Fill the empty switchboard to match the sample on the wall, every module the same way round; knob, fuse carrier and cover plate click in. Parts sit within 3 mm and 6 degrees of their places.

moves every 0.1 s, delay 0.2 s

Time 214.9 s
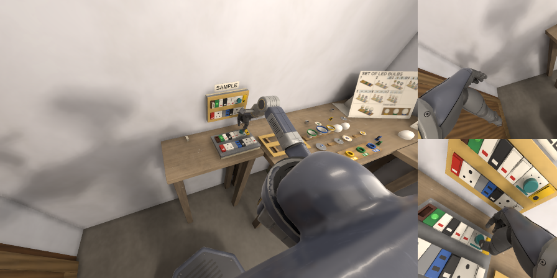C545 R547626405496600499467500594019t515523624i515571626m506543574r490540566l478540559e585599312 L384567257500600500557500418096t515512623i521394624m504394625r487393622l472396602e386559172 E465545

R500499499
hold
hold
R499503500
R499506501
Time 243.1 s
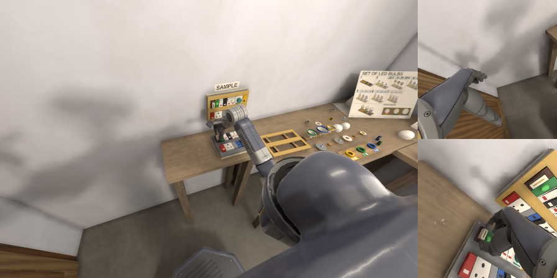C545 R514630388499600499463500593022t515521624i515573625m507543574r490541566l478539559e563618310 L384567257500600500557500418096t515512623i521394624m504394625r487393622l472396602e386559172 E465545

hold
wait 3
R500499500
R500498500
hold
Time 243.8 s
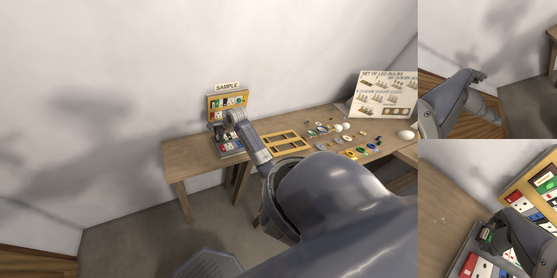C545 R514631388499600500463500593022t515521624i515573625m507543574r490541566l478539559e564618309 L384567257500600500557500418096t515512623i521394624m504394625r487393622l472396602e386559172 E465545

hold
hold
Rt500504500i500496500
hold
Rt500504500i500496500
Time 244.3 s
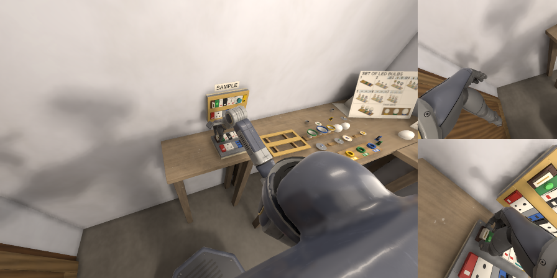C545 R514631389499600500463500593022t515521624i515572625m507543574r490541566l478539559e564618310 L384567257500600500557500418096t515512623i521394624m504394625r487393622l472396602e386559172 E465545

Rt500503500i500496500
Rt500503500i500496500
Rt500503500i500496500
Rt500499500i500499500
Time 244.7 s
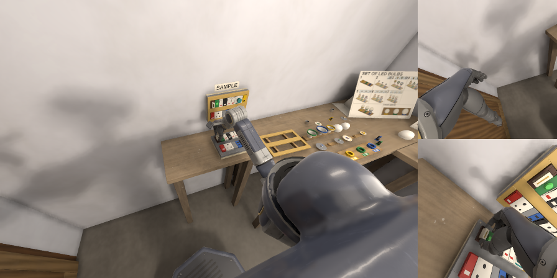C545 R514631389499600500463500593016t515525624i515568625m507543574r490541566l478539559e564618310 L384567257500600500557500418096t515512623i521394624m504394625r487393622l472396602e386559172 E465545

Rt500505499i500495499m500500499
Rt501510498i501490497m500500497r500500497l500500497
Rt501513497i502488496l501500497
Ri502489497m500500497
Rt501513497i502488497m500500497r500500497l501501498
Rm500500497l501501498
Rm500500497r500500497l500500498
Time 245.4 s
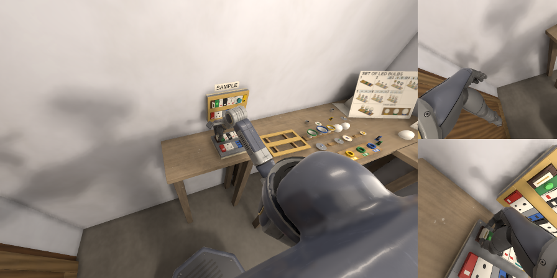C545 R514631389499600500463500593013t515527624i516565625m507543571r490541563l479539556e564618310 L384567257500600500557500418096t515512623i521394624m504394625r487393622l472396602e386559172 E465545

Rm500500497r500500497l500500498
R500498499
R500494499500501499500m500500497r500501497l500501498
R500493499500501497500
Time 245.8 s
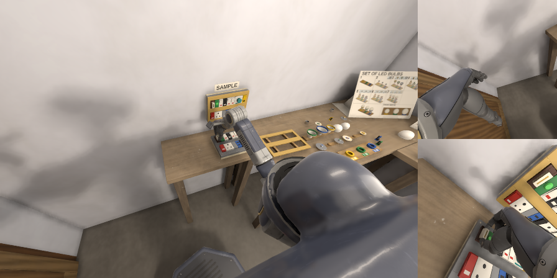C545 R514631389499600500463500593013t515527624i516565625m507544568r490541560l479540554e564618310 L384567257500600500557500418096t515512623i521394624m504394625r487393622l472396602e386559172 E465545

R499496499499501495500m500500497l500501498
R498498499498502493500m500501498r499501499
R498499500498502493500
R499499500499502494500
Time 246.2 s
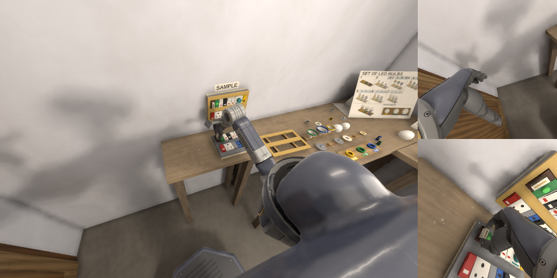C545 R513629389504600499464502593013t515527624i516566625m507544565r491541557l479541552e563616312 L384567257500600500557500418096t515512623i521394624m504394625r487393622l472396602e386559172 E465545

R499499499499502494500
R499499498499501494500
R499498499499501494500
R500498500499501496500
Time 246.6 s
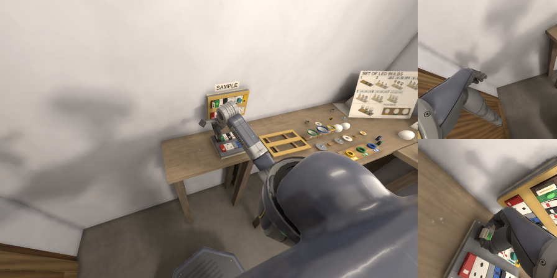C545 R513629389512599497467507594013t515527624i516566625m507545563r490542556l478541551e562613316 L384567257500600500557500418096t515512623i521394624m504394625r487393622l472396602e387559171 E465545

hold
hold
hold
hold
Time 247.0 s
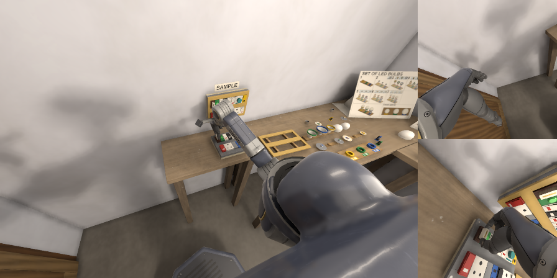C545 R513628389519598495469511595013t515527624i516566625m507545563r490542556l478541551e561611319 L384567257500600500557500418096t515512623i521394624m504394625r487393622l472396602e386559172 E465545

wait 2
R500501499501501496500
R499501499502502493500
R500501500501502495500
R501502501
R501503500
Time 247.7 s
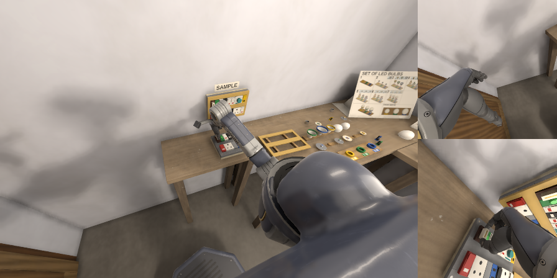C545 R513629389525597496471511595013t515527624i516566625m507545563r490542556l478541551e560611320 L384567257500600500557500418096t515512623i521394624m504394625r487393622l472396602e386559172 E465545

R500502499
R499501498
R498500498
R499500497
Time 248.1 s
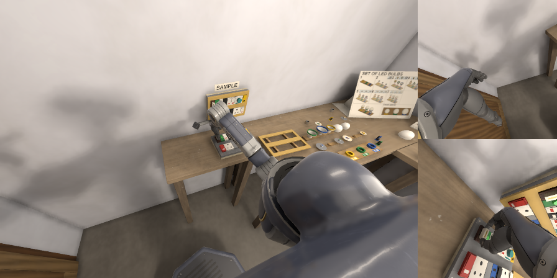C545 R513630389526596496472512595013t515527624i516566625m507545563r490542556l478541551e560611320 L384567257500600500557500418096t515512623i521394624m504394625r487393622l472396602e386559172 E465545

R501500497499500501500
R503501499496500504500
R504502501493500506500
R504502502492500507500
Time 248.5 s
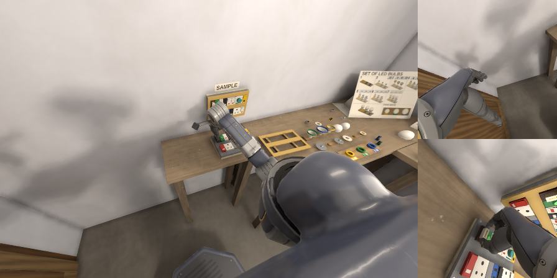C545 R512630388525597496472512595013t515528624i516566625m507545563r490542556l478541551e560611320 L384567257500600500557500418096t515512623i521394624m504394625r487393622l472396602e387559172 E465545

R503503502492500507500t503511497r500501499
R502503501495500504500
R501502499498500502500
R501502499
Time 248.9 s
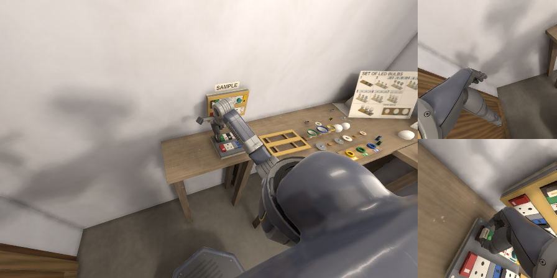C545 R513631389516598485471519594013t515528624i516566625m507545563r490542556l478541551e560610321 L384567257500600500557500418096t515512623i521394624m504394625r487393622l472396602e387559172 E465545

hold
Rt502515496i502484495
R501504499t503526491i504474490m500500501r500500501l500500501
R501506499t504534486i506467485
R502508498m500501500
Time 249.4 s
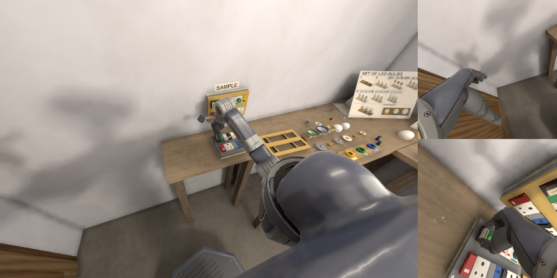C545 R513631389514598484470520593013t516527624i515565625m507545563r490543556l478541551e559610321 L384567257500600500557500418096t515512623i521394624m504394625r487393622l472396602e386559172 E465545

R502511498t504535485i506467485r500500499l500500499
R501514498
R501516498
R501516498497500499500
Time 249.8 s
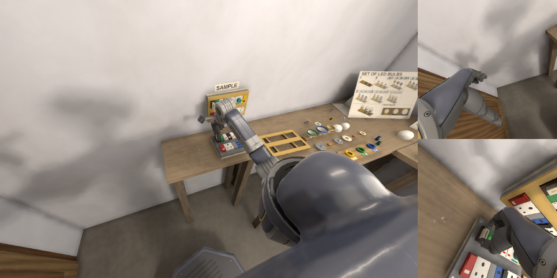C545 R513631390514598485470518594012t516527624i515564625m507545563r490543557l478541552e560611321 L384567258500600500557500418096t515512623i521394624m504394625r487393622l472396602e386559172 E465545

hold
hold
R502508497t502520494i503484494e503499500
R502502497t500501500i500501500
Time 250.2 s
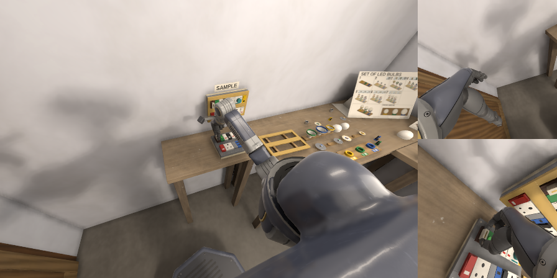C545 R513631391514598486470518594013t515526624i516562624m507545563r490542556l478541551e559611321 L384567258500600500557500418096t515512623i521394624m504394625r487393622l472396602e386559173 E465545

R501501498t500498500i500501500
R501499498t500497500i499502500
R501493497t500497499i500504500
R502488496501500501500t500495500i500506501m500499503r500499502l500499501
